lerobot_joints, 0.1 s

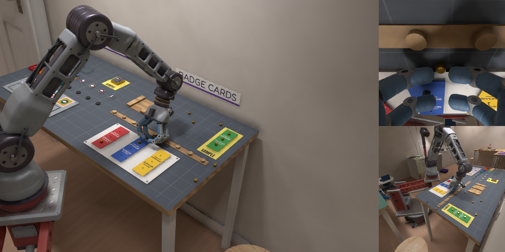R joints 63 39 99 -8 70 78, 494 -432 816, -32 34 -88, -73 -68 0, 15, tips 19 -16 130, 18 15 130, -18 15 130, -18 -15 130. Torso joints 300. Base. Camera -576 -355 1657, 80 -17 -58, -18 -98 5
{"j1.pos": 63.3, "j2.pos": 38.6, "j3.pos": 98.6, "j4.pos": -8.0, "j5.pos": 70.0, "j6.pos": 78.1, "grip.pos": 12, "thumb_x.pos": 18.5, "thumb_y.pos": -15.7, "thumb_z.pos": 130.4, "index_x.pos": 18.4, "index_y.pos": 15.3, "index_z.pos": 130.3, "middle_x.pos": -18.4, "middle_y.pos": 15.2, "middle_z.pos": 130.3, "ring_x.pos": -18.4, "ring_y.pos": -15.2, "ring_z.pos": 130.5, "t1.pos": 300.3, "forward.pos": 0.0, "left.pos": 0.0, "turn_left.pos": 0.0}

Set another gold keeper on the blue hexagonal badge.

{"j1.pos": 63.3, "j2.pos": 39.2, "j3.pos": 98.7, "j4.pos": -8.0, "j5.pos": 69.4, "j6.pos": 78.2, "grip.pos": 6, "thumb_x.pos": 18.5, "thumb_y.pos": -9.7, "thumb_z.pos": 130.4, "index_x.pos": 18.4, "index_y.pos": 10.3, "index_z.pos": 130.3, "middle_x.pos": -18.4, "middle_y.pos": 10.2, "middle_z.pos": 130.3, "ring_x.pos": -18.4, "ring_y.pos": -10.2, "ring_z.pos": 130.5, "t1.pos": 300.2, "forward.pos": 0.0, "left.pos": 0.0, "turn_left.pos": 0.0}
